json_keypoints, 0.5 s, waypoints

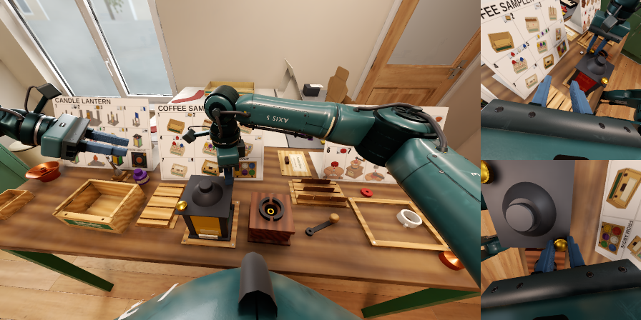R 426 63 167, 0 0 -100, 97 24 0, 24. L 425 332 258, 39 -74 -55, -88 -47 0, 36. Base. Camera 114 6 500, 76 5 -65, 7 -100 0
{"right": {"points": [425.4, 62.9, 286.8, 404.4, 58.0, 166.7, 446.9, 68.5, 166.8]}, "left": {"points": [377.7, 420.2, 324.4, 400.1, 318.7, 258.3, 449.2, 344.6, 258.5]}, "base": [0.0, 0.0, 0.000]}

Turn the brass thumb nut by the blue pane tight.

{"right": {"points": [426.3, 63.1, 287.8, 418.8, 71.2, 167.9, 432.0, 56.2, 167.7]}, "left": {"points": [377.2, 420.6, 324.9, 399.7, 319.1, 258.8, 448.8, 345.0, 259.0]}, "base": [0.1, 0.2, 0.000]}
